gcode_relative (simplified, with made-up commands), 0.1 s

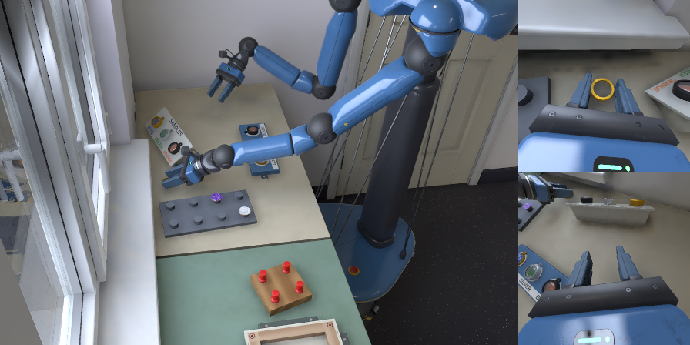R 493 -355 118, 72 34 -60, 42 -91 0, 45. L 773 -75 27, 74 -42 -53, -50 -87 0, 43. Base. Camera 1112 1255 1238, -34 -67 -65, -91 42 4

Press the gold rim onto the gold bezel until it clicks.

T2 G91 G1 X0.2 Y-0.2 Z20.3 A0.0 B0.0 C0.0 S33.2
